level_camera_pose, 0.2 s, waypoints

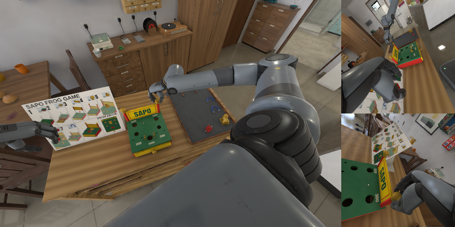R -81 543 490, 1 100 0, -94 1 33, 21, tips 17 25 124, 25 64 125, 6 63 125, -13 41 57. L -468 440 175, 1 100 -1, -73 0 -68, 35, tips 17 -21 123, 26 -72 125, 6 -73 124, -15 -73 121. Base. Head -33 54. Camera 1597, 0 81 58, 100 0 0
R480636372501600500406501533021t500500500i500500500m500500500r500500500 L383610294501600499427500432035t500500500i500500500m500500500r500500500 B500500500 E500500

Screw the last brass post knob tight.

R480636372500600500421500561007t501511498i499492498m500492498
